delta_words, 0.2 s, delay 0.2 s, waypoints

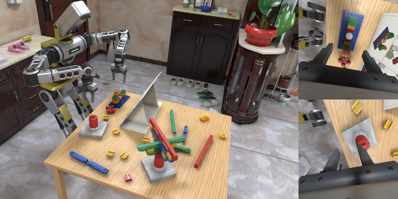R -326 809 1266, 0 100 0, 93 0 -37, 48. L -170 824 1587, 0 100 0, 93 -1 -36, 78. Base. Camera 1011, 4 52 85, 100 -7 0

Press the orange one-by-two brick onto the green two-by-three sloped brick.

R right 0 tipaway 1 L right 7 up 19 away 22 tipaway 0 B500500500
